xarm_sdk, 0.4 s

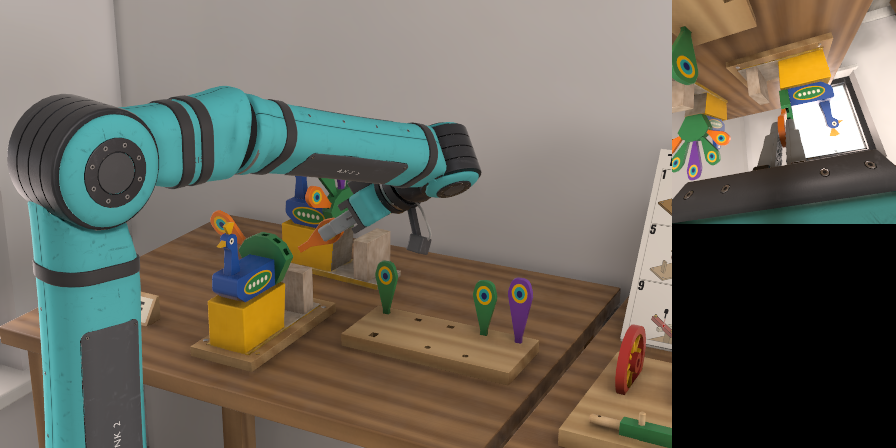R 589 -76 189, 17 79 -59, -98 21 -1, 7. Base. Camera -848 -605 745, 89 32 -34, 34 -94 -1
arm.set_servo_cartesian([589.0, -76.4, 189.3, -179.4, 53.9, -101.6])
arm.set_gripper_position(55)
base.move(0.0, 0.0, 0.0)

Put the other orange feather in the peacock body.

arm.set_servo_cartesian([588.6, -59.8, 184.7, -179.7, 56.0, -101.8])
arm.set_gripper_position(1)
